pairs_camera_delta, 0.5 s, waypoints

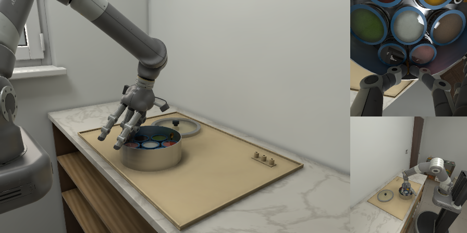R -155 57 962, -31 89 34, -40 20 -89, 3, tips 0 -15 176, 30 116 164, 0 11 178, -30 115 164. Base. Camera 1300, 1 -95 -32

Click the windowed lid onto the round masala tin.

position x=+0 y=+0 z=+0 rotation rx=+0.0 ry=+0.0 rz=-0.1 grip=+10 thumb thumb_x=+0 thumb_y=-4 thumb_z=+0 index index_x=+0 index_y=+5 index_z=-4 middle middle_x=+0 middle_y=+6 middle_z=+0 ring ring_x=+0 ring_y=+6 ring_z=-4 | base forward=+0 left=+0 turn_left=+0.0
